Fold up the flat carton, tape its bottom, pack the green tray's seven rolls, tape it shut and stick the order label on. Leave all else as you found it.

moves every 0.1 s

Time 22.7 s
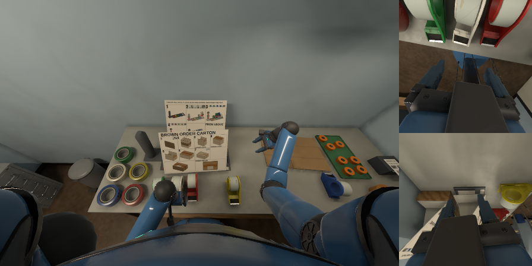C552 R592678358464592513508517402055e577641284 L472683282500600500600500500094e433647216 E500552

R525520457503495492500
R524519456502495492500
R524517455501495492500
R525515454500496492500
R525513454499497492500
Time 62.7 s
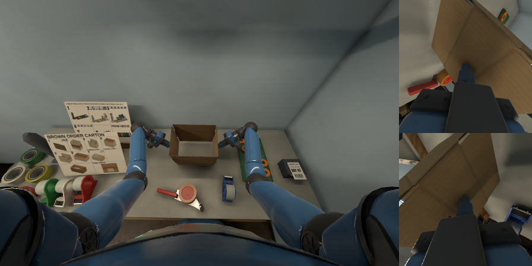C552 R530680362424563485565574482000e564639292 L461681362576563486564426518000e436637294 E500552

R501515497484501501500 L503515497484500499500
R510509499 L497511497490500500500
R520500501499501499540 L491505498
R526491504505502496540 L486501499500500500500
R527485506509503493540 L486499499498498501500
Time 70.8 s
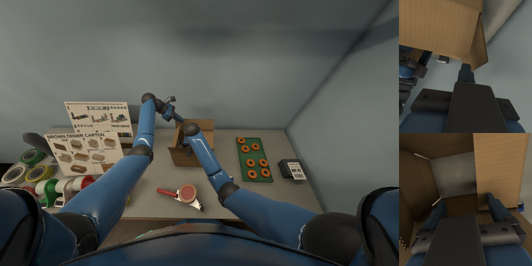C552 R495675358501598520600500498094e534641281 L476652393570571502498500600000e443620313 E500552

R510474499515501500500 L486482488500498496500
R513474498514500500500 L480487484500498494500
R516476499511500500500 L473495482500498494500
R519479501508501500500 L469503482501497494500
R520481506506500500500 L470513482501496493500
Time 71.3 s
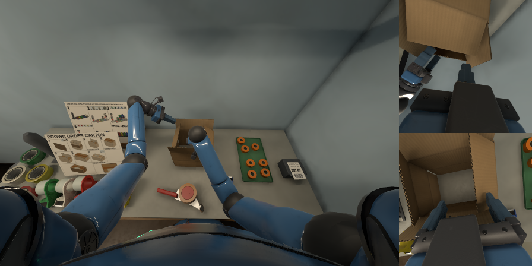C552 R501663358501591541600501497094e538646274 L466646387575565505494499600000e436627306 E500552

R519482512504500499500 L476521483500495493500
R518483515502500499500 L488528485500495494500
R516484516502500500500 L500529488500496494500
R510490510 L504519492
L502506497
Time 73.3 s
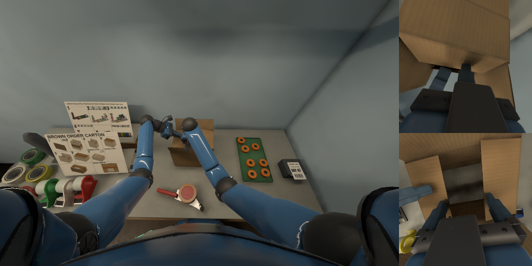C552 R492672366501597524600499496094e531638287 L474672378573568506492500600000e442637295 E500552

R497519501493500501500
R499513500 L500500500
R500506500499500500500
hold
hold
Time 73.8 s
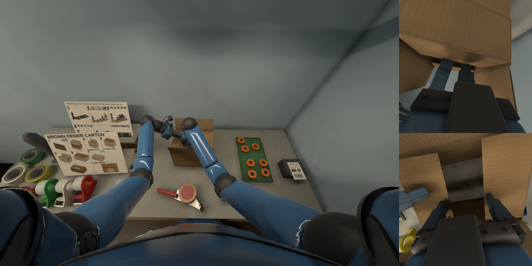C552 R491677367501599517600500496094e530636289 L474673378573568506492500600000e442637295 E500552

hold
hold
L491484502500501501500
L483468505
L483462509
L489463512500498500500
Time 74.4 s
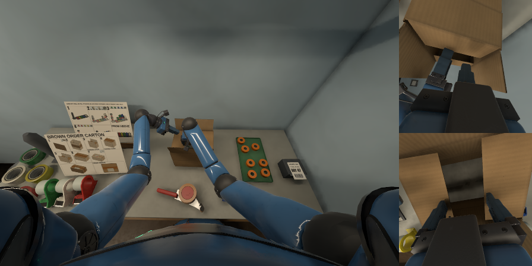C552 R491677367501599517600500496094e530636289 L469662380572569506492500600000e440634299 E500552

L495463517500495499500
L499464520500494498500
L501472524500495498500
L502481529500496499500
L503490533500497501500
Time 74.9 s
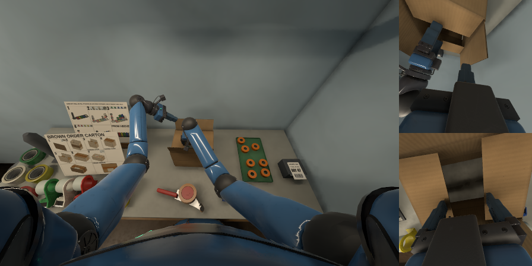C552 R491677367501599517600500496094e530636289 L468645392573567512483500599000e438625308 E500552

L503498535500498502500
L504502534500498502500
L504505531500498502500
L506511522500499502500
L508517512500499502500
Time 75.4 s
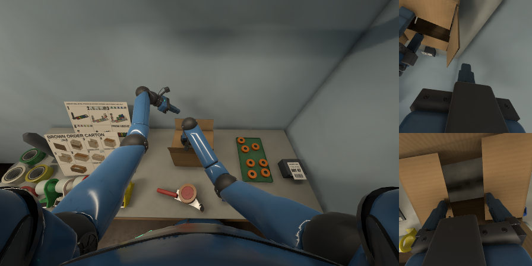C552 R491677367501599517600500496094e530636289 L470647408571570513481501598000e439609321 E500552

L509523505500499503500
L509524501
L506516500
L502506500500500501500
hold
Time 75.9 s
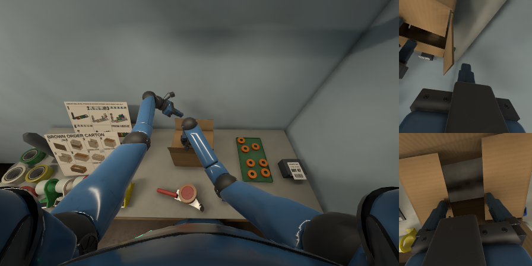C552 R491677367501599517600500496094e530636289 L474656409568572514480500598000e441608322 E500552

hold
L498498485500507500500
L497497471500514500500
L496499467500513500500
L497502468500510500500
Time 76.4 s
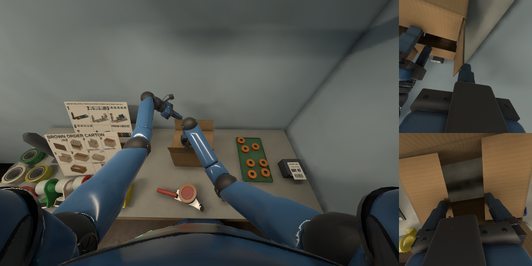C552 R491677367501599517600500496094e530636289 L473655400569572504494500600000e441614318 E500552

L498509470500506500500
L499516472499503500500
L499523475
L499528479
L499530484
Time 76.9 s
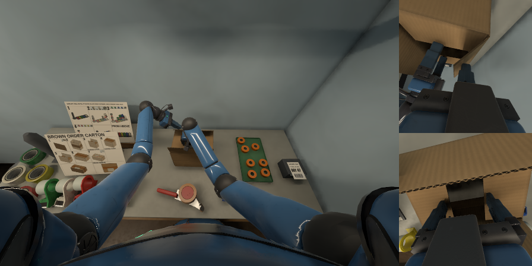C552 R491677367501599517600500496094e530636290 L472662386570572501500499600000e441627307 E500552

R500498501501499500500 L499529489
R498481499503497501500 L500528493
R496464496506495502500 L500524497500500501500
R494458493509492503500 L500516499
R494462488510490504500
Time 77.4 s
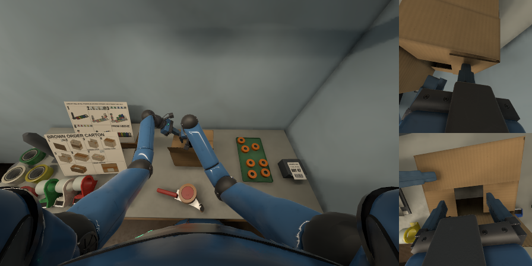C552 R490664364496597525600503504094e531638286 L472673382570572500501500600000e442630303 E500552

R494467484512489504500
R495472481512489504500
R495477479512489504500
R495480476512489505500
R494484471512488505500
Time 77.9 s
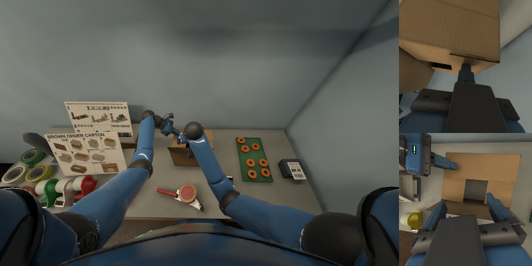C552 R487649354481588544596508526094e535645275 L472673382569572500500499600000e442630303 E500552

R494488467511488505500
R494494466511488505500
R494500466511487505500
R493505469510487505500
R493509474510488504500
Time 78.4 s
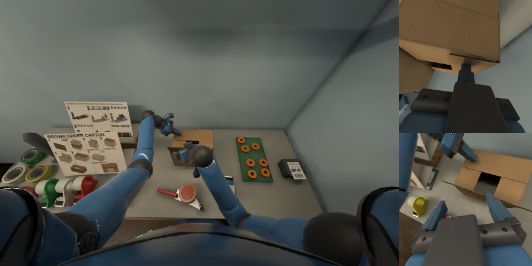C552 R483647335461574554586509550094e547652255 L472673382569572500500499600000e441630303 E500552

R494514480511488504500
R495519486512488504500
R497527492511490503500
R498532498510493502500
R500522501506496501500
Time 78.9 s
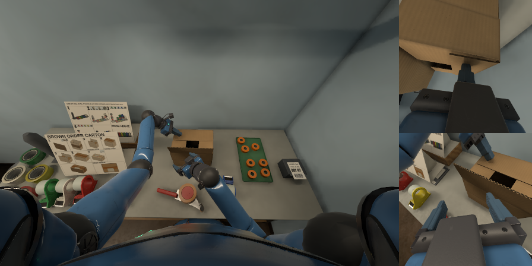C552 R481659328446560559575501567094e562653238 L472673382569572500500499600000e441631303 E500552

R500508501
hold
hold
hold
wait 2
R499500502
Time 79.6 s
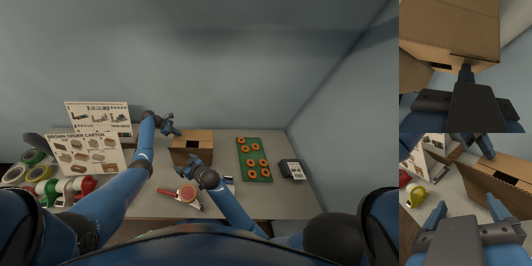C552 R481661328445559560574500568094e563652237 L472673382569572500500499600000e441631303 E500552

hold
hold
hold
R503497514
R505495527500499500500
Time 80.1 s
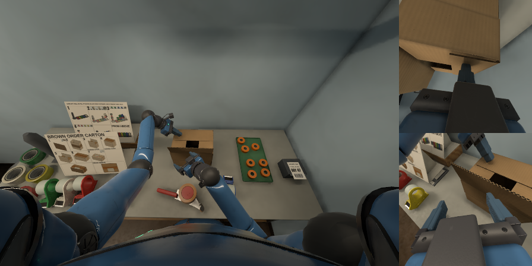C552 R481660333445559560574500568094e561653238 L472673382569572500500499600000e441631303 E500552

R503497532501500501500
R501502532502502502500
R500509531504504504500
R499515530506506505500
R499521527506507506500
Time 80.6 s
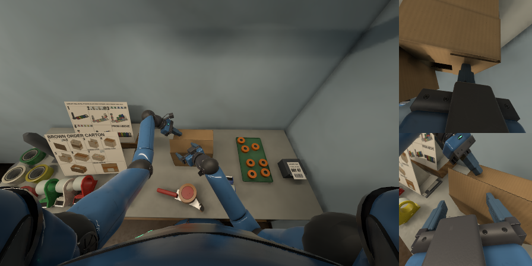C552 R482662349446549568578499563093e556653245 L472673383569572501500499600000e441631303 E500552

R499525525506508506500
R500527523505507505500
R502523523503505505500
R503515527501503503500
R503508531
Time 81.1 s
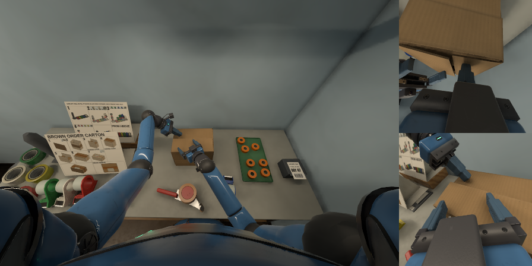C552 R482671363449538577583499555094e554653248 L472673382569572500500499600000e441631303 E500552

R502507531498501501500
R501507528 L498501500500500500540
R500510520 L490489498500500500540
R500512511 L481475496499500500540
R500512503 L477467496500500500540
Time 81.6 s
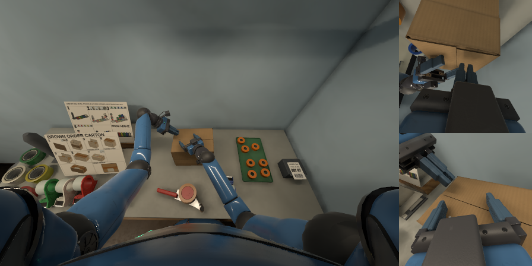C552 R483673374449537578584500555094e549652257 L467666381569572500500500600014e440631302 E500552

R501512499 L478468496500500500540
L487481498499500500533
L496495502
hold
hold
